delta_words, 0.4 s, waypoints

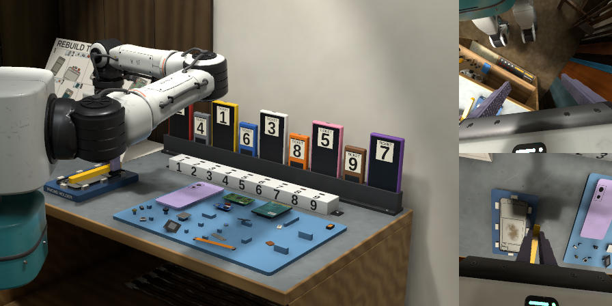R -267 569 1671, 0 100 0, 78 0 -63, 15. L -620 459 1490, 0 100 0, -100 0 -3, 128. Camera 639, 0 31 95, 100 -1 0

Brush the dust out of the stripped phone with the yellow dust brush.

R left 27 down 6 away 15 tipaway 0 close 15 L right 0
